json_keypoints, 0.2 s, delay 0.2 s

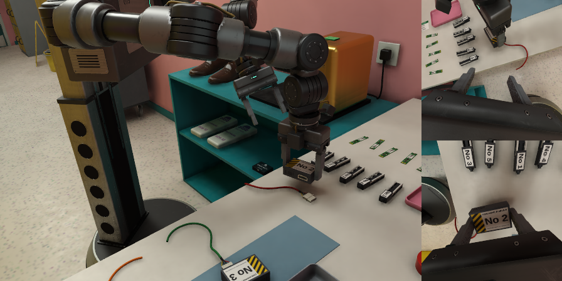R 645 -261 53, 0 -1 -100, 90 -43 1, 75. L 545 -135 137, 45 -37 -82, -86 -42 -28, 72. Camera 682 -1015 542, -29 83 -47, 95 29 -8
{"right": {"points": [644.6, -260.0, 173.5, 601.7, -240.5, 53.2, 688.0, -281.3, 53.7]}, "left": {"points": [491.5, -90.4, 234.8, 505.5, -153.8, 124.0, 584.8, -115.2, 150.0]}}

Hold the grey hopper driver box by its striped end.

{"right": {"points": [635.7, -215.0, 152.8, 602.4, -189.3, 32.6, 669.6, -242.2, 33.0]}, "left": {"points": [485.5, -90.7, 177.6, 520.6, -177.9, 90.1, 580.8, -108.4, 93.2]}}
